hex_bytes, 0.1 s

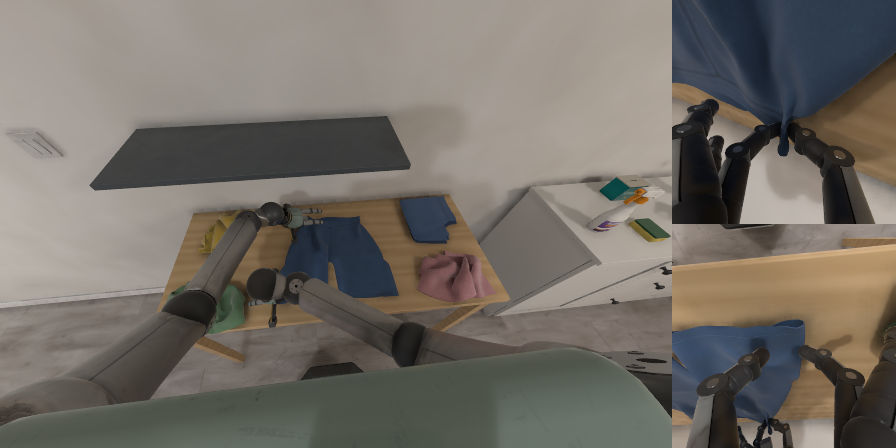R -172 723 272, -2 96 27, -100 0 -10, 32, tips 0 -26 145, 23 102 129, 0 24 147, -23 102 129. L -136 728 578, 29 81 51, -93 35 -3, 0, tips 0 11 145, 23 -78 145, 0 -6 148, -23 -79 145. Base. Head -6 52. Camera 768, 0 79 61, 100 0 0

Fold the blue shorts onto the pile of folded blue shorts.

804802816800800800BDE800800800800800800800800800800800800800800800800800800FFA800800800800800800800800800800800800800800800800800
